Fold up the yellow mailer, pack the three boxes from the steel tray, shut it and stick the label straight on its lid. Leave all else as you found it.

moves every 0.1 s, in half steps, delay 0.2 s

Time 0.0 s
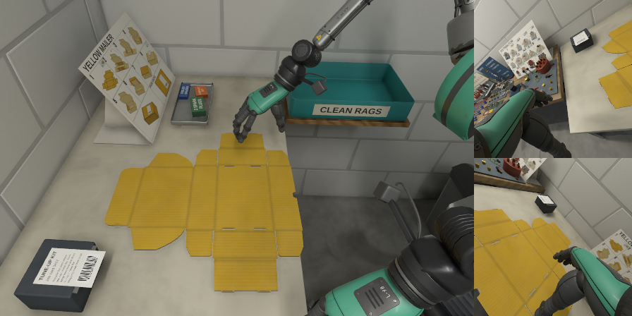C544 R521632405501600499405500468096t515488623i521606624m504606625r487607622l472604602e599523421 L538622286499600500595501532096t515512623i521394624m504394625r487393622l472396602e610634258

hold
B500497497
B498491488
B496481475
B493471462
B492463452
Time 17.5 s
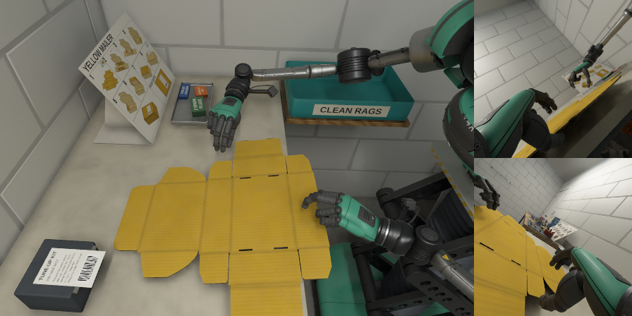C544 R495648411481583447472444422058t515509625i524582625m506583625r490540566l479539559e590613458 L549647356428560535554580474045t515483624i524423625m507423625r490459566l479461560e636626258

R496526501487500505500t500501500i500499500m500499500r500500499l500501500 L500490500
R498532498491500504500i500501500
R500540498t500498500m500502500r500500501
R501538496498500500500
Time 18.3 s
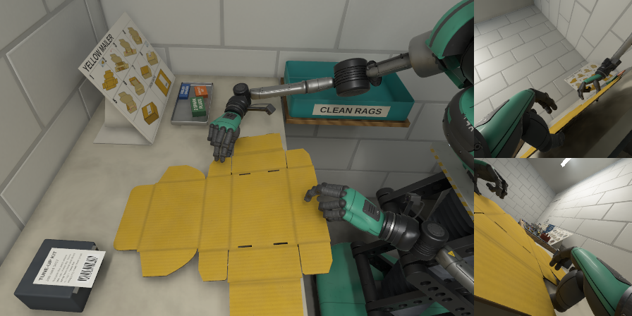C544 R494659409478575438475434429054t515512624i524582625m506581625r490540566l478540559e587617450 L549643356427559535553581474045t515483624i524423625m507423625r490459566l479461560e636626257

R499500431e506512491
R498498449e503506493 Lt500499500
R500498478e502502498
hold
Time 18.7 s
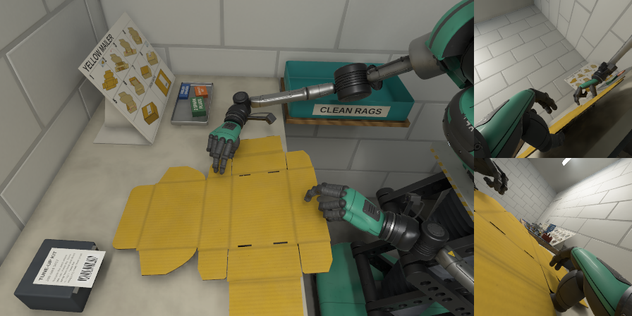C544 R494660398478576438475434429054t515512624i524582625m506582625r490540566l478540559e588619448 L549643356427559535553581474046t515484624i524423625m507423625r490459566l479461560e636626258

hold
R500500500
L500508500500500498500t500504500i500496500m500496500
L500532500499500496500t500511500i500490500m500491500e496502503
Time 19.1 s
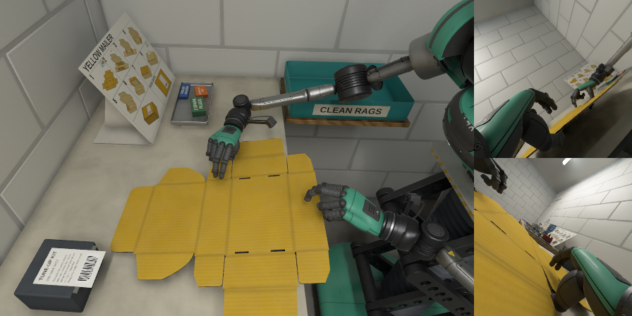C544 R494659396478575438475434429054t515512624i524582625m506582625r490540566l478540559e588619448 L549643356427559535553581474045t515483624i524423625m507423625r490459566l479461560e636626258

L500558502497500493500t500518499i500486500m500486500e495506507
L500570502496500491500t500524498i500483500m500483500
L500572502496500491500t500525496i500486501m500482500
L500572500496500491500t500513499i500488500m499487500
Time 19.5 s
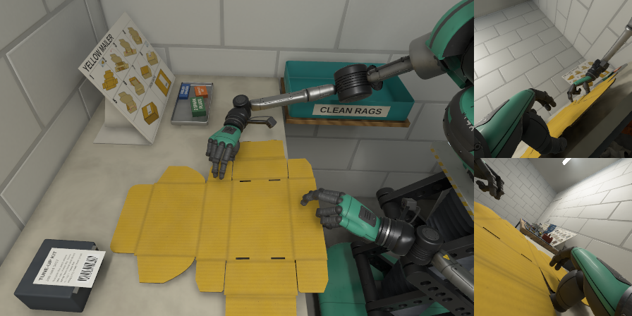C544 R494659396478575438475434429055t515512624i524582625m506582625r490540566l478540559e588619447 L549655356430563534557578473084t515505624i524406626m507406626r490459566l479461560e636627259

L509560496494502489500t500502500i500493499
L532516488491510487500t500496502
L544472477489518484500
L523438469486528478500e451414414
